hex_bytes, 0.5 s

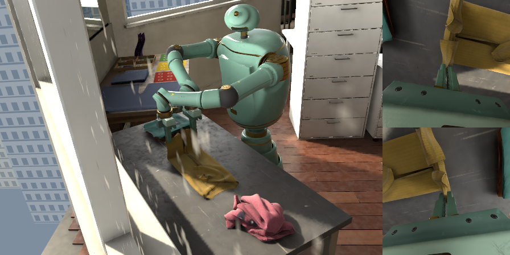R -52 764 1422, 1 100 0, -48 0 88, 6. L -169 764 1349, 0 100 0, 47 -1 -88, 5. Base. Camera 1676, -4 47 88, 100 8 0

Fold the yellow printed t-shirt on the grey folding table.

7FD7EB7EF800800800F158038227F3800800800FFF800800800
